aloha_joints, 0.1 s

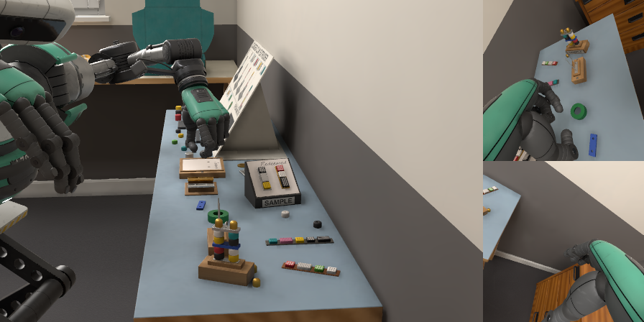R joints 71 128 -22 130 119 -68 21, 373 -357 1055, 0 0 -100, 100 0 0, 96, tips 15 -12 123, 21 106 124, 4 106 125, -13 107 122, -28 104 102. L joints 113 83 -83 134 99 -62 2, 429 183 914, 0 0 -100, -64 77 -1, 17, tips 17 -23 106, 18 -66 106, 6 -44 73, -10 -40 65, -21 -39 59. Torso joints 134. Base. Camera 705 -895 1249, -17 94 -30, 98 18 0
[1.972, 1.457, -1.442, 2.342, 1.736, -1.088, 0.033, 0.18, 0.017, -0.023, 0.106, 0.018, -0.066, 0.106, 0.006, -0.044, 0.073, -0.010, -0.040, 0.065, -0.021, -0.039, 0.059, 1.243, 2.226, -0.386, 2.268, 2.073, -1.194, 0.367, 1.00, 0.015, -0.012, 0.123, 0.021, 0.106, 0.124, 0.004, 0.106, 0.125, -0.013, 0.107, 0.122, -0.028, 0.104, 0.102, 0.134, 0.000, 0.000, 0.000]

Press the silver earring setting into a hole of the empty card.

[1.891, 1.577, -1.473, 2.284, 1.880, -1.068, -0.374, 0.14, 0.017, -0.027, 0.106, 0.018, -0.065, 0.108, 0.006, -0.043, 0.075, -0.010, -0.041, 0.066, -0.021, -0.039, 0.060, 1.242, 2.226, -0.386, 2.268, 2.072, -1.194, 0.367, 1.00, 0.015, -0.012, 0.123, 0.021, 0.106, 0.124, 0.004, 0.106, 0.125, -0.013, 0.107, 0.122, -0.028, 0.104, 0.102, 0.134, 0.000, 0.000, 0.000]
